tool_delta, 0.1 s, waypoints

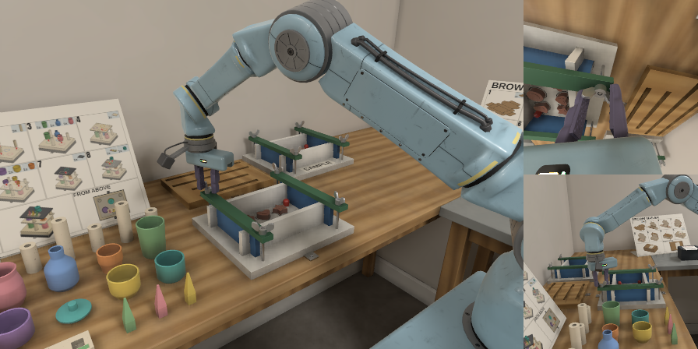R -138 353 780, 0 100 0, -87 0 49, 29. Camera 1251, 0 39 92, 100 1 0

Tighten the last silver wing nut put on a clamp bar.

R500500497500500504499
